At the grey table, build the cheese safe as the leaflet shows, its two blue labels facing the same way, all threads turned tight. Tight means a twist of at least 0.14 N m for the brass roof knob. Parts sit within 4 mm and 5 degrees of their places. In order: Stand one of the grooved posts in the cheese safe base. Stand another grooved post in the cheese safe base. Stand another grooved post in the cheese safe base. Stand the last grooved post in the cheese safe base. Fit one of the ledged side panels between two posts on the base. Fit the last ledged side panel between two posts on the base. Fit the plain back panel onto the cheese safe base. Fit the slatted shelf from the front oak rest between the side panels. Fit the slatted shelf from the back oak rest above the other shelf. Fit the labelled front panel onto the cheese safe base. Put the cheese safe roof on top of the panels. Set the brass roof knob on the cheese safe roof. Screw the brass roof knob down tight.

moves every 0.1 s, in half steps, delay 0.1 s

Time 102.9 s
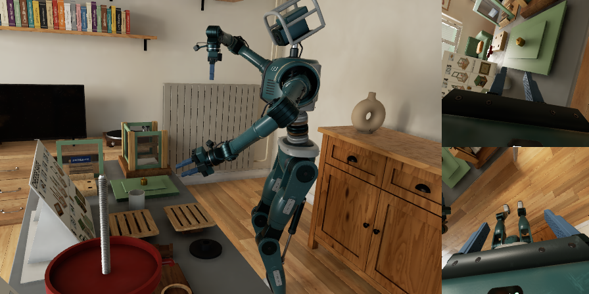C516 R489533689500600501498499600110e519490757 L467615573410541510543587524034e556542529

L572498416487502528500e562484482
L572500416486502526500e547484488
L570504416486502526500
L570512418486500526500
L569524421486500526500
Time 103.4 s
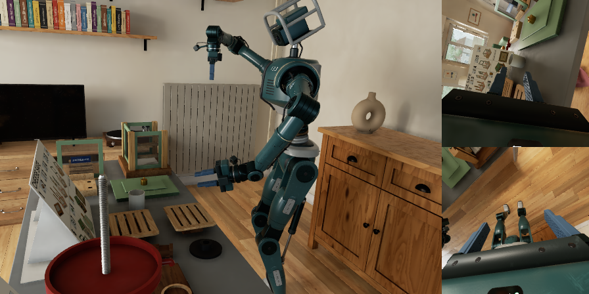C516 R489533689500600501498499600110e519490757 L486615551402520507520597511034e568539526

L565532424486500526500
L562534429487498524500
L557530438490498519500
L545522449492498517500
L526514471494498510500
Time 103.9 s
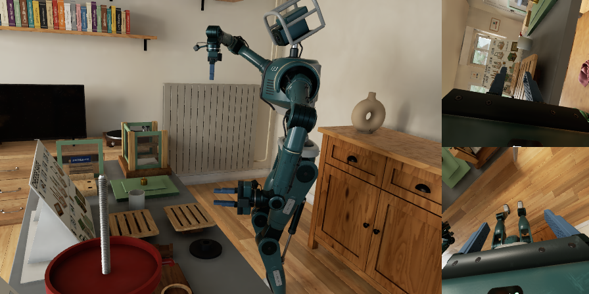C516 R489533689500600501498499600110e519490757 L502623534400501506501600501034e566548528

hold
hold
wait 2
L500500498
hold
L498500499
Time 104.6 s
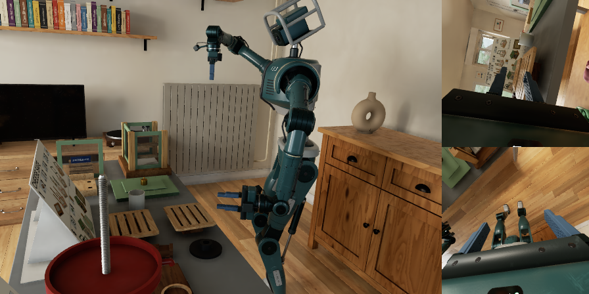C516 R489533689500600501498499600110e519490757 L503624532400500505500600500034e566550529

hold
hold
hold
L493522498
L486542493500500500492
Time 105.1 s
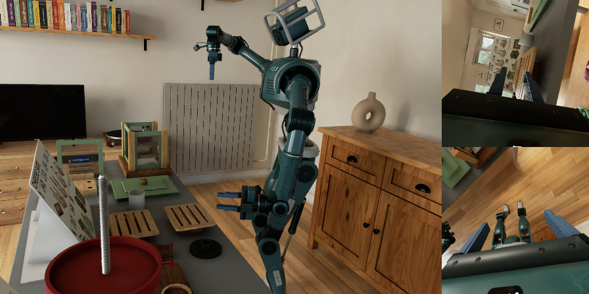C516 R489533689500600501498499600110e519490757 L502625532400500506500600500034e565551529

L477548489
L472540487
L467526486e476532519
L463512485
L461504483
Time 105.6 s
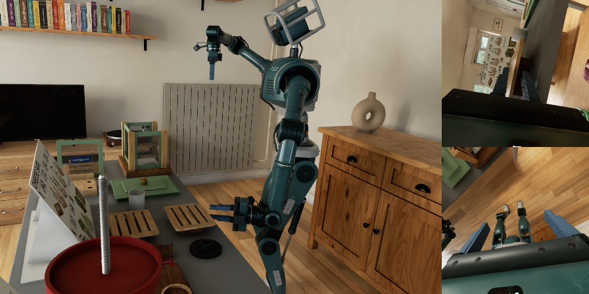C516 R489533689500600501498499600110e519490757 L494634528400499506499600500026e559561535

L465502484
L479500491
hold
hold
L500500500500500500474
hold
